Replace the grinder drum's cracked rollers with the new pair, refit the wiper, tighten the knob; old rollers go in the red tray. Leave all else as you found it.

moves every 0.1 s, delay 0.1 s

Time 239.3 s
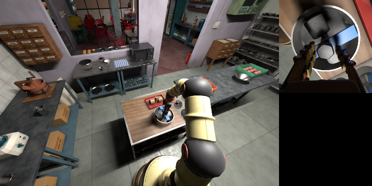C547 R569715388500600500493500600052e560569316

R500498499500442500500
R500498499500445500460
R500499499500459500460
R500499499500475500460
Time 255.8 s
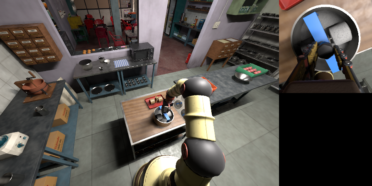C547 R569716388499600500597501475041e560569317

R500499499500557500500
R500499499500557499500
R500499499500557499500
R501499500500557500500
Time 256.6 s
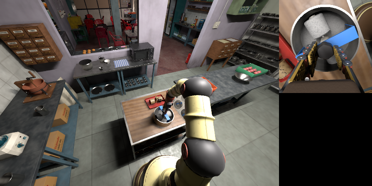C547 R569716388499600500480500402041e560569317

R501498499500529500500
R502498499500521500500
R503499498501512500500
R503498497500507500500
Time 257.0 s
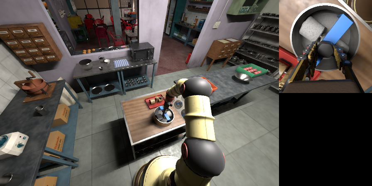C547 R568716388499600500448500415040e561569316

hold
hold
R501498499500500500500
hold
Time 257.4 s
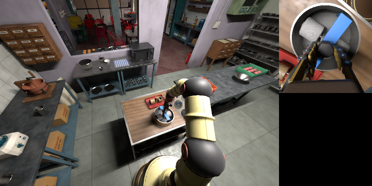C547 R568716388499600500445500416040e561569316

hold
hold
R501499499
hold
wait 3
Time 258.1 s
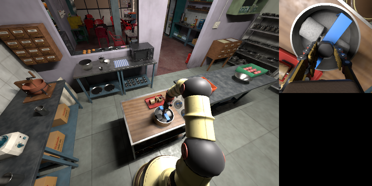C547 R568716388499600500445500416040e560569317

hold
hold
hold
hold
R500499499500500500514
R500499499500500500512
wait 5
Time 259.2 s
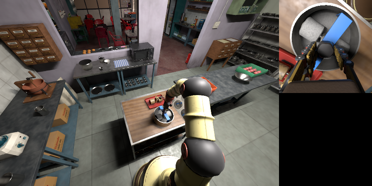C547 R568716388499600500445499416049e560570317

hold
R501494498500501500538
R503487498500502499500
R503475498
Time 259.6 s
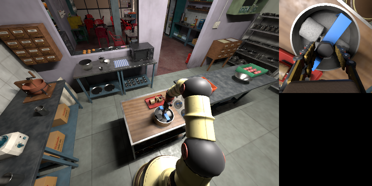C547 R568715388499600500444499417052e560569317

R502460498
R501451498
R500449498
R500454499
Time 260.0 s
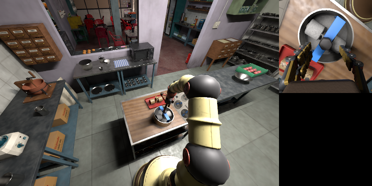C547 R569699388500600501444500417077e559562310

R500462500
R500472500
R500481500
R500488499
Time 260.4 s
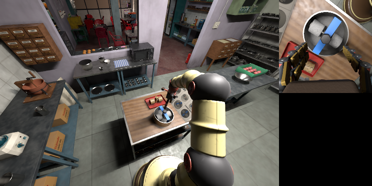C547 R568685388500600501444500417090e558555303

hold
hold
hold
hold
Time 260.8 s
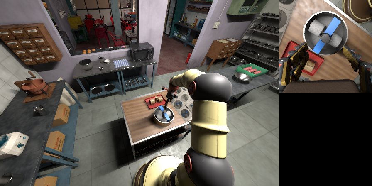C547 R568683388500600500444500417090e558554302

hold
hold
hold
hold
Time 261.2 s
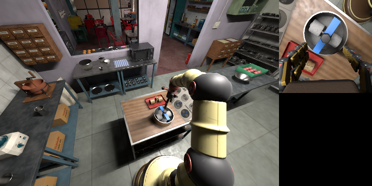C547 R568683388500600500444500417090e558554302

hold
hold
hold
hold
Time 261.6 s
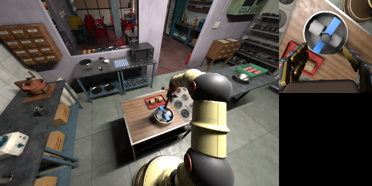C547 R568683388500600500444500417090e558554302

done
